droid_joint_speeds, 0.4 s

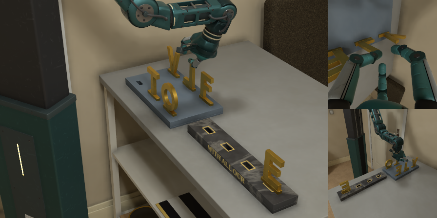R joints 40 29 60 10 -107 -72, 479 -168 164, 43 60 -68, 73 21 65, 29, tips 0 -9 153, 26 15 155, -25 15 152. Torso joints 833. Base. Camera -932 -859 895, 75 42 -51, 49 -87 -1

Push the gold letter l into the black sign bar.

[0.00, 0.00, 0.00, 0.00, 0.00, 0.00, 0.86, 0.000, 0.000, 0.000, -0.040, -0.023, -0.009, -0.010, 0.007, -0.001, 0.000, 0.000, 0.000, 0.000]
